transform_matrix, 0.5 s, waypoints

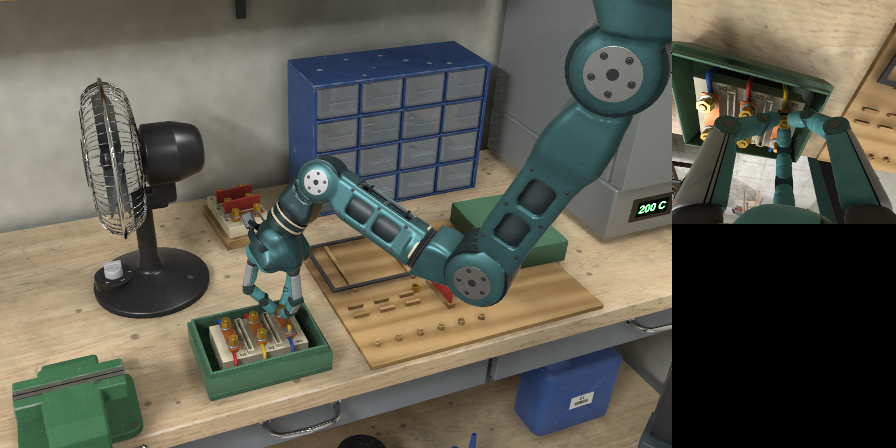R 504 89 74, -1 0 -100, -75 -66 1, 11, tips 0 -14 150, 12 7 151, -11 7 152. Base. Camera -112 836 833, 48 -70 -53, -82 -57 2
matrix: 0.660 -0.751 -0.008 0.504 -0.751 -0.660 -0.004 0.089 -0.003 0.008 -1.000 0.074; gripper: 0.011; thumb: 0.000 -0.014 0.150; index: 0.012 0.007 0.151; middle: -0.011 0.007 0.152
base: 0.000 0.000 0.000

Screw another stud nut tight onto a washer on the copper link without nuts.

matrix: 0.994 -0.108 -0.002 0.505 -0.108 -0.994 -0.004 0.089 -0.002 0.004 -1.000 0.075; gripper: 0.013; thumb: 0.000 -0.016 0.153; index: 0.013 0.007 0.152; middle: -0.010 0.006 0.152
